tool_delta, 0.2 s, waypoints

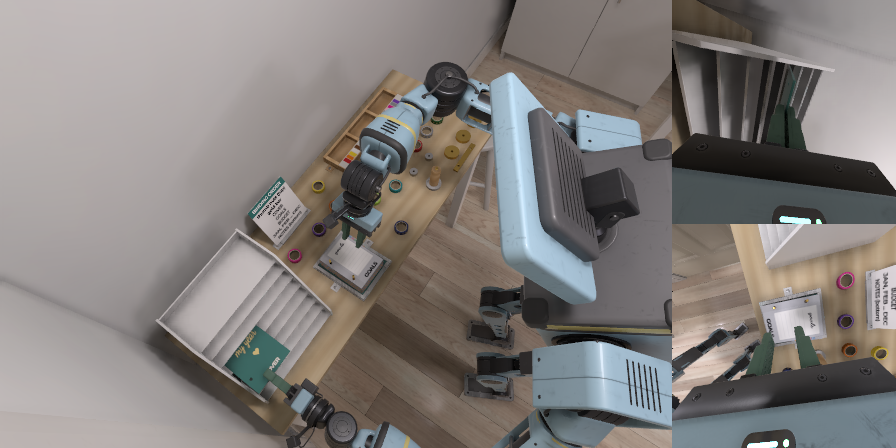R -45 1011 462, -15 97 -21, -81 0 58, 30. L -252 1090 149, -81 0 59, 0 -100 -1, 2. Base. Camera 1224, -8 89 45, 100 9 0

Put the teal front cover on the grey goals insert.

R500499500 L500503448499500500501 B500500500
